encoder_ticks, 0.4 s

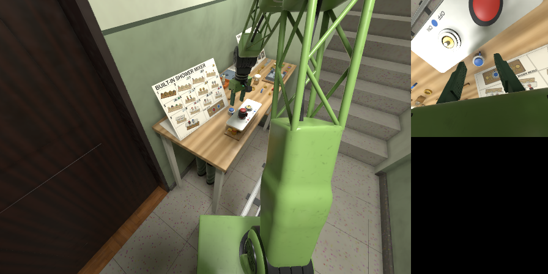R joints -4 27 115 0 38 -32, 731 45 119, -1 0 -100, -58 81 0, 58. Torso joints 573. Camera 18 197 641, 66 2 -75, 3 -100 0
2004,2356,3358,2047,2481,1687,58,573

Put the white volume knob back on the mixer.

1995,2431,3329,2045,2429,1962,58,573
